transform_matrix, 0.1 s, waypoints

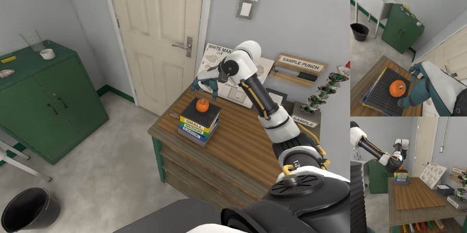R 468 -348 263, 1 -2 -100, 86 51 0, 65, tips 14 0 125, 20 95 126, 5 64 114, -10 40 66, -22 39 60. Base. Head -24 49. Camera 63 -37 694, 60 -26 -76, -41 -91 0
matrix: -0.505 0.863 0.007 0.468 0.863 0.505 -0.018 -0.348 -0.019 -0.004 -1.000 0.263; gripper: 0.065; thumb: 0.014 0.000 0.125; index: 0.020 0.095 0.126; middle: 0.005 0.064 0.114; ring: -0.010 0.040 0.066; little: -0.022 0.039 0.060
base: 0.000 0.000 0.000
head: -0.419 0.854

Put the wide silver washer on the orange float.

matrix: -0.505 0.863 0.006 0.468 0.863 0.505 -0.018 -0.347 -0.019 -0.004 -1.000 0.262; gripper: 0.071; thumb: 0.015 -0.012 0.123; index: 0.015 0.106 0.124; middle: 0.006 0.044 0.079; little: -0.021 0.039 0.059
head: -0.412 0.851
